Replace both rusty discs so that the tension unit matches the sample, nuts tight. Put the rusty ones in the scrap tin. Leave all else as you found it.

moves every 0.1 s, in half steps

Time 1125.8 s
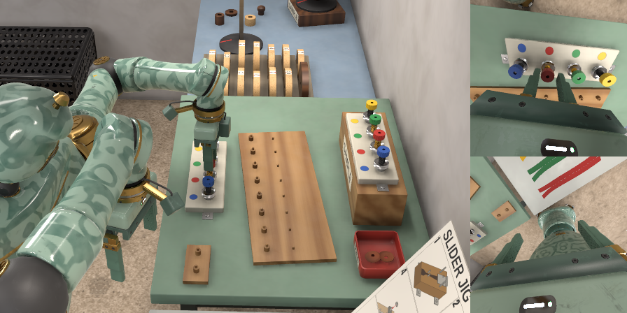C537 R459698445500600501467501406110e441645375 L487738552501600499508501600033e427703590

L498498499500386500500e500502500
L498498499500386500500e500502500
L498500499500386500500e497496501
L500500500499384502500e503498499
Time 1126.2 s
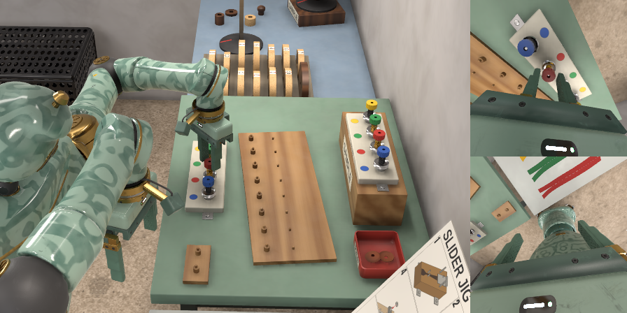C537 R459698445500600501467501406110e441645375 L487738552501600499431501573033e427703590

L497500501499386502500e503500499
L500498500500386500500e500500500
L498498499500386500500e497498501
L498500499499384502500e505502498
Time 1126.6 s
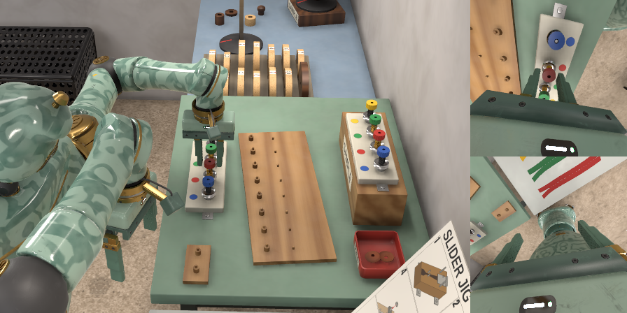C537 R459698445500600501467501406110e441645375 L487738552501600499400501498033e427703590

L500500500499384502500e502506501
L500500500500386500500
L497498501500386500500e495496502
L496498498499386502500e503502499
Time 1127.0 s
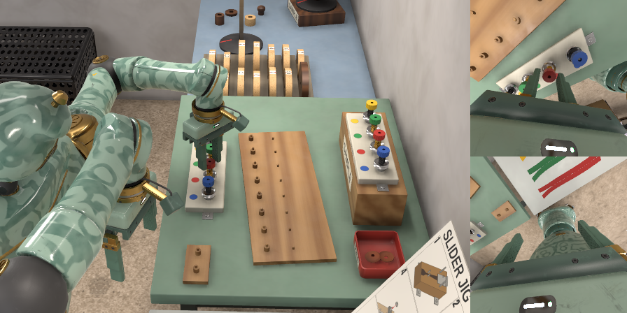C537 R459698445500600501467501406110e441645375 L486738552501600499434500425033e427703590

L500498500499384502500e505502498
L500500500500386500500e500502500
L498498499500386500500e500502500
L498498499500384500500e503500499
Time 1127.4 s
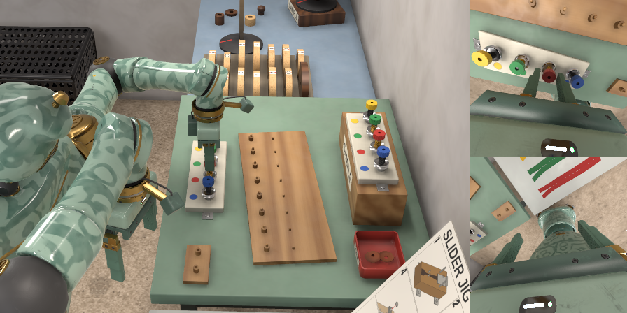C537 R459698445500600501467501406110e441645375 L486737552501600500511499401033e427703590

L500500500499384502500e499498502
L500500500499386502500e500498500
L497498501500392500500
L497498501500422500500
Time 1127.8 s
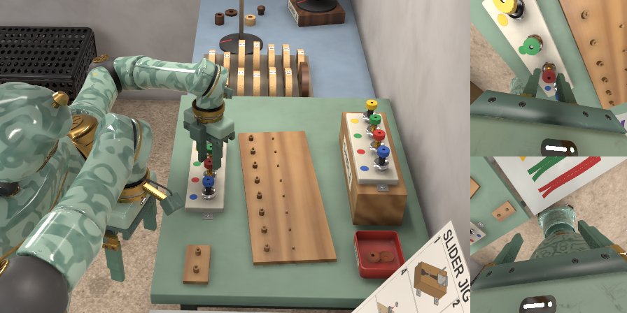C537 R459698445500600501467501406110e441645375 L486738552501600500578499438033e427702590

L500498500500466500477
L500500500500530500500
L498500499501584498500e505524498
L498500499499610497500
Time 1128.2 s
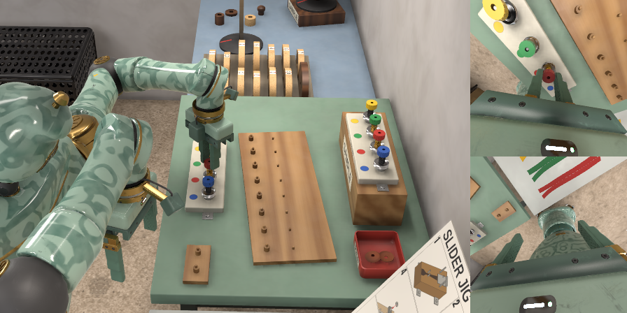C537 R459698445500600501467501406110e441645375 L487738551501600500556499417023e427703590

L498500499500616500500
L498500499500614500500
L497500501500614500500
L497500501500614500500e500508500
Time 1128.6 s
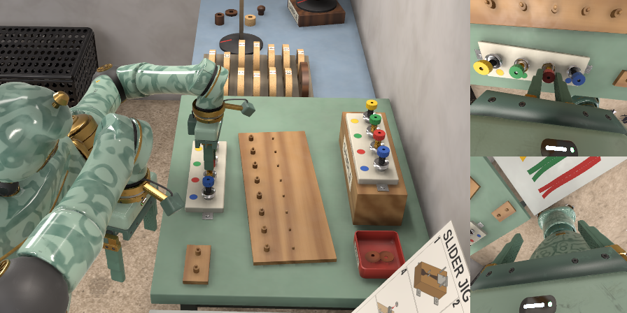C537 R459698445500600501467501406110e441645375 L487737551501600500477500403023e429708589

L499500502500616500500e503500499
L499500502501614498500e497500501
L499500502501614498500e497498501
L499500502500616500500
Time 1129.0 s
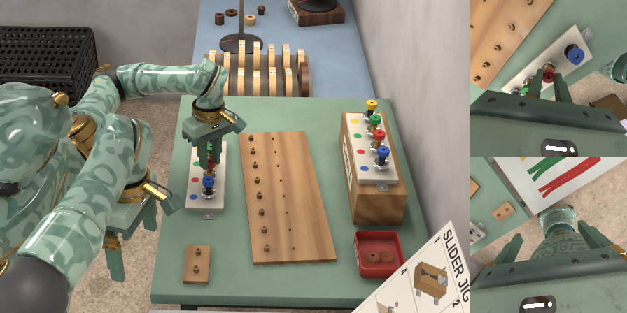C537 R459698445500600501467501406110e441645375 L487737551501600499413500451023e429708589

L498500504501616498500e501502498
L498500504501616498500e495496502
L500500504501614498500
L501500503501614498500e503500499
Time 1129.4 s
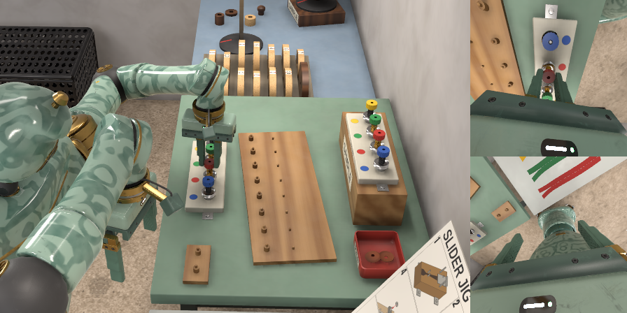C537 R459698445500600501467501406110e441645375 L486738551500600499405500532023e429708589

L501500503502616496500e497498501
L501500503502614496500e495496502
L501500503501614498500e497502501
L501500503499614497500e496504500
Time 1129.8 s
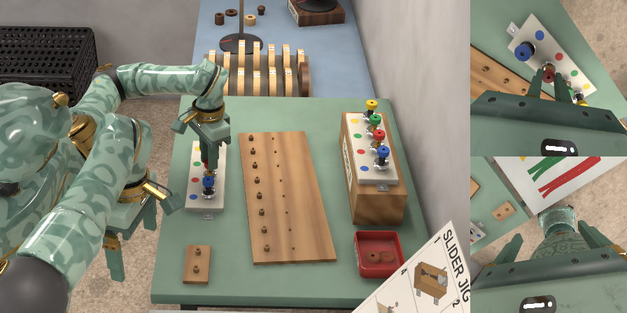C537 R459698445500600501467501406110e441645375 L486738551500600500460500592023e429707590

L503500504499616497500e501502498
L503500504499614497500e501502498
L503500504501614498500e500500500
L503500504501616498500e497500501
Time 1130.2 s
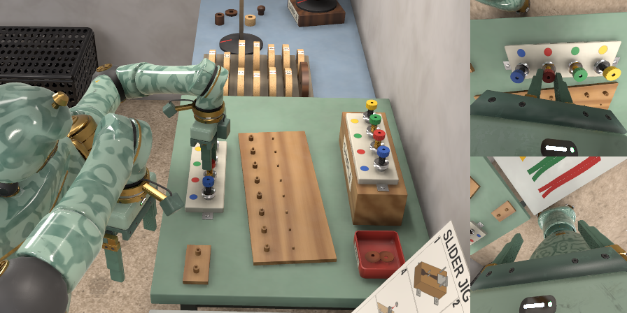C537 R459698445500600501467501406110e441645375 L486738552500600500541500591023e429708590

L502500501499616497500
L502500501499614497500e501506498
L502500501499608497500
L502500501501578498500
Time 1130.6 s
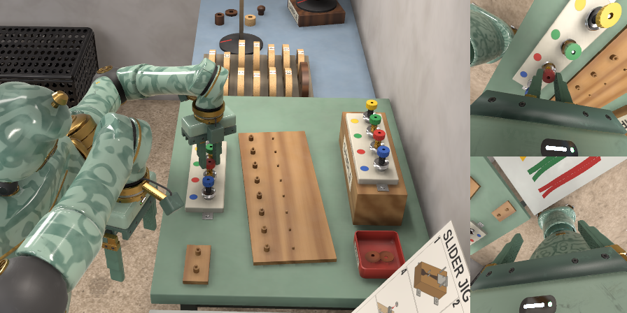C537 R459698445500600501467501406110e441645375 L486738552500600499593500536023e429709589

L502500501501542498500
L502500501501516498500
hold
hold
L500500500500500500500
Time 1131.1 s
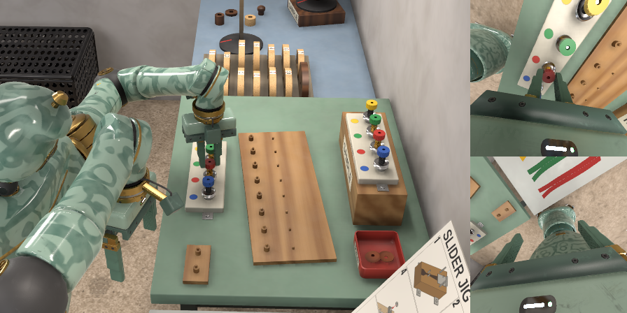C537 R459698445500600501467501406110e441645375 L487738552500600500597500524023e430710589

hold
hold
hold
L500500500500500500500
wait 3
L500500500500492500510
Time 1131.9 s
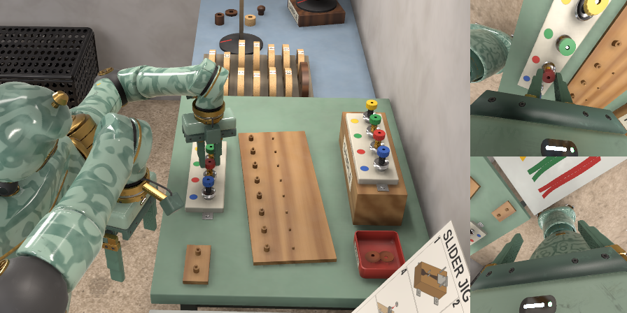C537 R459698445500600501467501406110e441645375 L487738552500600500597500524023e429710589

L500500500500452500500
L502498501500410500500
L500498500500388500500
L500498500500386500500
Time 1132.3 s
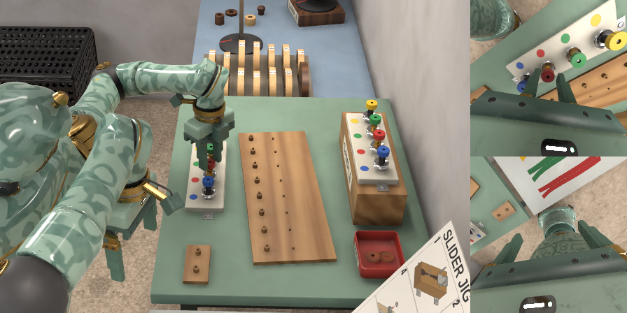C537 R459698445500600501467501406110e441645375 L487738552501600499564500577033e428706590

L499498502500386500500
L499498502500384500500e495484502
L498498499500386500500e497496501
L498500499500386500500e497500501
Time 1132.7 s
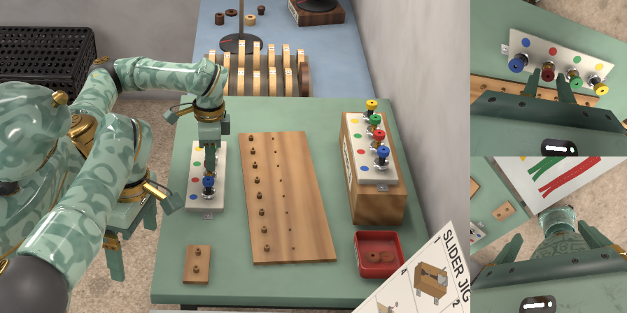C537 R459698445500600501467501406110e441645375 L487738552501600499486501599033e427703590

L498500499499386502500e500500500
L498498499499386502500e503496499
L500498500502386501500e502496501
L500500500502386501500e504500500
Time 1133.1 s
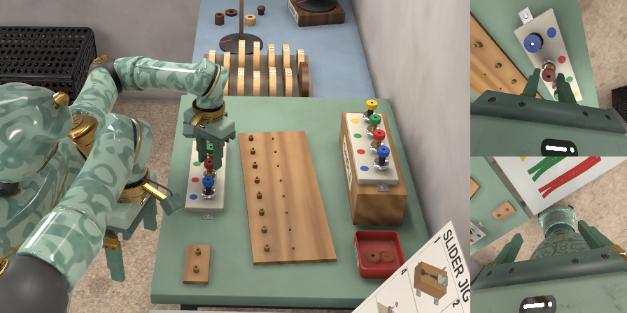C537 R459698445500600501467501406110e441645375 L487738552501600500418501557033e427703590

L498500499500386500500e500504500
L498498499498386499500e501502498
L497500501499384502500e500498500
L500500500499384502500e502504501
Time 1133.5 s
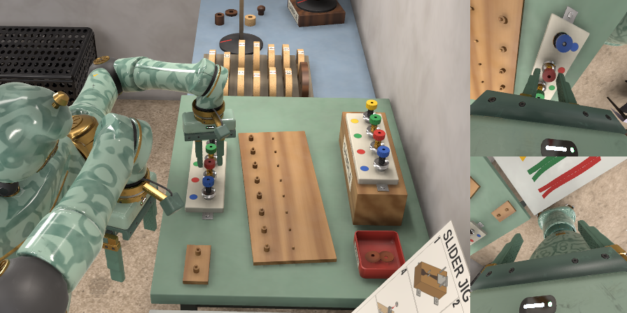C537 R459698445500600501467501406110e441645375 L487738552500600500403500477033e427703590

L498498499500384500500
L498498499500386500500e500496500
L498500499500386500500e500502500
L500500500500386500500e500506500
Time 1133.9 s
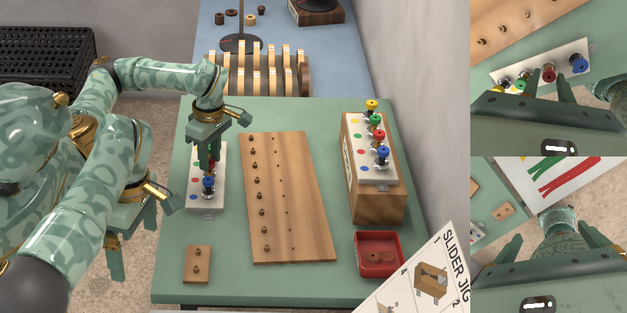C537 R459698445500600501467501406110e441645375 L487738551501600500451500413033e427703590

L499498502499384502500e503500499
L497498501499386502500e502502501
L500500500500386500500e497502501
L498498499500384500500e495496502
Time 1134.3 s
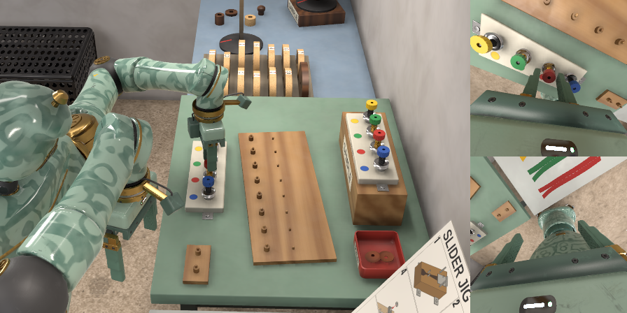C537 R459698445500600501467501406110e441645375 L487738552501600500531500405033e427703590

L498498499500384500500e503496499
L501498498500390500500e499500502
L500500500500424500500
L497500501500466500477
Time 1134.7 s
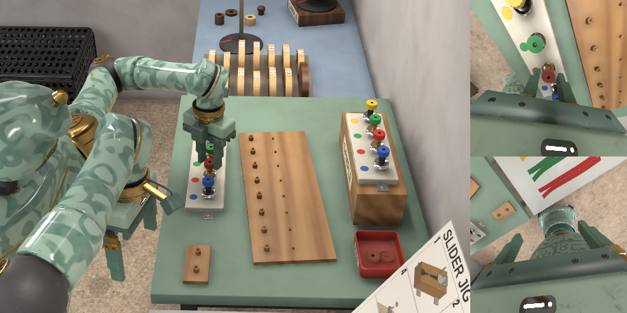C537 R459698445500600501467501406110e441645375 L487738552501600500582499443032e427702590

L498500499500530500500e503512499
L500500500500584500500
L498500499498610499500
L498500499498616499500
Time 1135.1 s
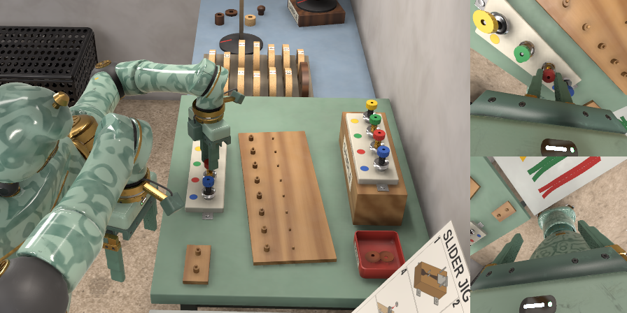C537 R459698445500600501467501406110e441645375 L487738551501600500539499408023e428705590

L498500499500616500500
L498500499500616500500e503510499
L498500499498616499500e497498501
L497500501498616499500
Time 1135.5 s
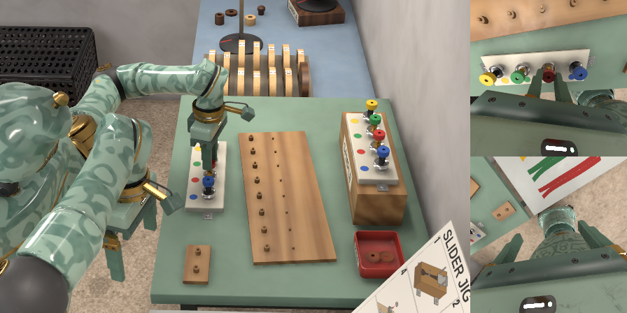C537 R459698445500600501467501406110e441645375 L487738551501600499457500410023e429707590

L497500501500616500500e497502501
L499500502501616498500e501502498
L499500502501614498500e500498500
L499500502501616498500e497498501
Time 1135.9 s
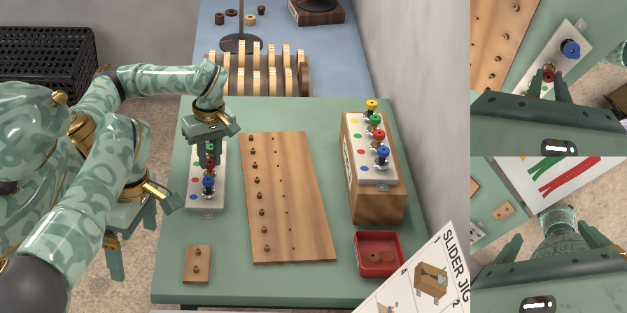C537 R459698445500600501467501406110e441645375 L487738551500600499404500471023e429708589

L499498502501614498500e497496501
L499498502501614498500
L499498502501614498500e503502499
L499498502501616498500e500498500
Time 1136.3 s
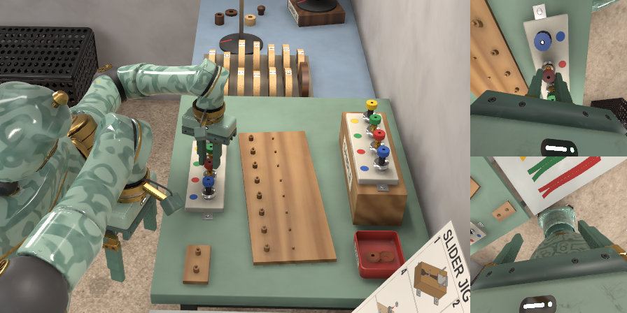C537 R459698445500600501467501406110e441645375 L486738551500600500414500551023e429708589

L499498502499616497500e498500499
L499498502499616497500e498500499
L500498500499616497500e497500501
L500498500499614497500e497498501
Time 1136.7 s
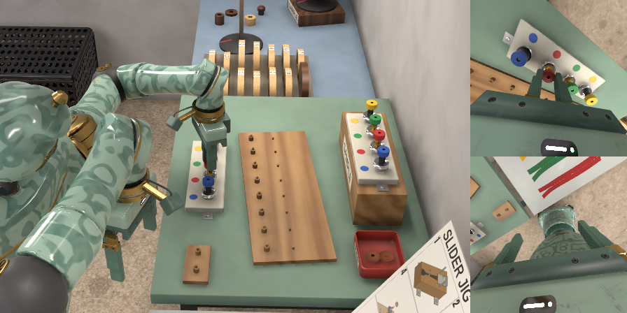C537 R459698445500600501467501406110e441645375 L486738551500600500480500598023e429708590

L500498500499616497500e498502499
L500498500499614497500e498504499
L500498500499614497500e501504498
L500498500500614500500e505502498
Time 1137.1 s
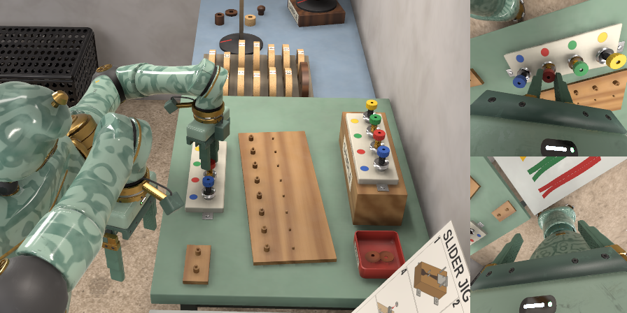C537 R459698446500600501467501406110e441645375 L486738552501600499559500581023e429708589

L500498500500616500500e505504498
L500498500501608498500e500506500
L500498500501578498500
L500498500500542500500
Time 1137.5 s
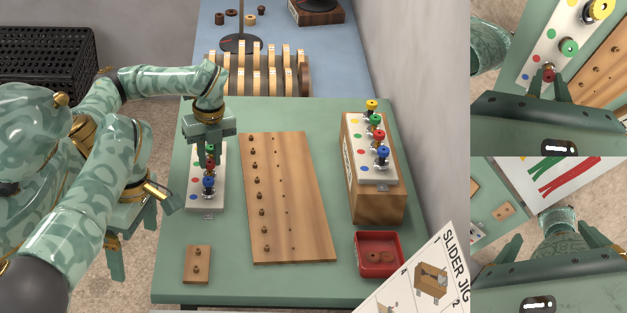C537 R459698445500600501467501406110e441645375 L487738552500600500596500528023e429709589

L500498500498518499500
hold
hold
L500498500500454500510
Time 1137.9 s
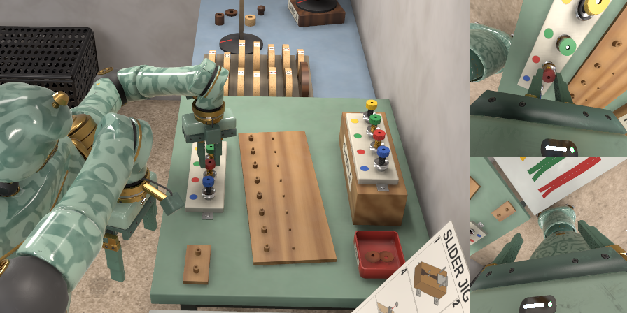C537 R459698445500600501467501406110e441645375 L487738552500600499596500527025e429710589

L500498500500406500500
L498498499500386500500
L498498499500386500500
L500498500500386500500
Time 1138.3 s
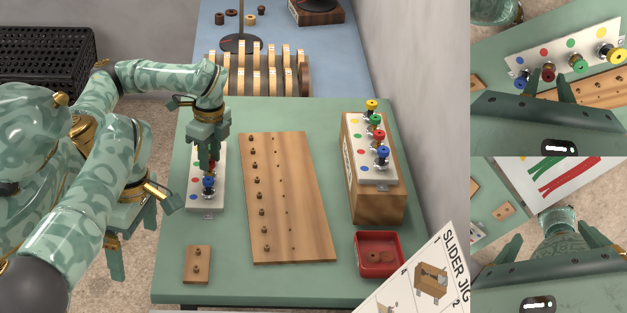C537 R459698445500600501467501406110e441645375 L487738551501600499547500588033e428705590

L500500500500386500500e500488500
L499500502500384500500e501496498
L497500501500384500500e500502500
L498500499499384502500e500500500
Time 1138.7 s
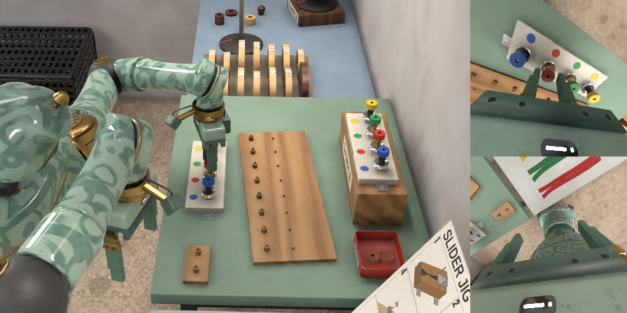C537 R459698445500600501467501406110e441645375 L487738552501600499466501594033e427703590

L498498499500386500500e503500499
L500500500500386500500e500498500
L500498500500386500500e500498500
L497498501499386502500e503498499
